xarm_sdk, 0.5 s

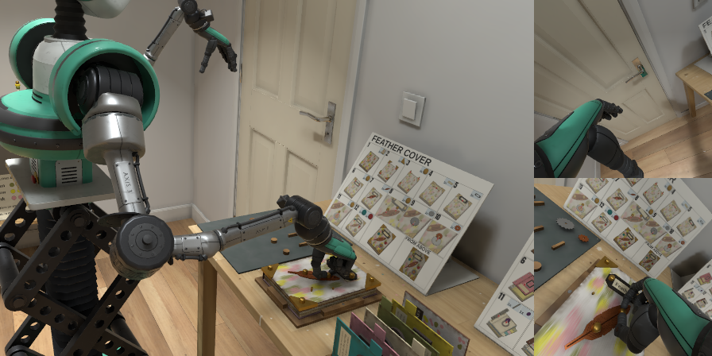R 430 -446 33, -1 1 -100, 99 -11 -1, 1, tips 17 35 107, 20 57 109, 7 45 63, -10 43 56, -22 42 51. L 538 259 382, 0 0 -100, -100 0 0, 96, tips 15 12 123, 21 -106 124, 4 -106 125, -13 -107 122, -28 -104 102. Base. Camera -260 -1100 651, 56 74 -38, 81 -58 7
right.set_servo_cartesian([429.7, -446.2, 33.4, -179.3, -0.5, 83.6])
right.set_gripper_position(11)
right.move_thumb(17.4, 35.0, 106.5)
right.move_index(19.6, 57.3, 108.7)
right.move_middle(6.5, 45.2, 62.6)
right.move_ring(-9.7, 42.8, 56.0)
right.move_little(-21.6, 41.8, 50.7)
left.set_servo_cartesian([537.7, 258.6, 382.4, 179.8, 0.0, -90.1])
left.set_gripper_position(850)
left.move_thumb(15.0, 12.0, 123.1)
left.move_index(21.1, -105.7, 124.2)
left.move_middle(4.0, -106.2, 125.3)
left.move_ring(-12.6, -106.9, 121.5)
left.move_little(-28.2, -104.4, 102.2)
base.move(0.0, 0.0, 0.0)

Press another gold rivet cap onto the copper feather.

right.set_servo_cartesian([429.0, -445.8, 37.0, -179.4, -0.5, 83.6])
right.set_gripper_position(64)
right.move_thumb(17.3, 30.2, 106.5)
right.move_index(19.6, 60.4, 108.8)
right.move_middle(6.6, 44.4, 63.1)
right.move_ring(-9.9, 43.1, 55.9)
right.move_little(-21.3, 41.8, 50.6)
left.set_servo_cartesian([536.9, 259.2, 382.4, 179.9, 0.0, -90.1])
base.move(0.0, -0.1, 0.0)
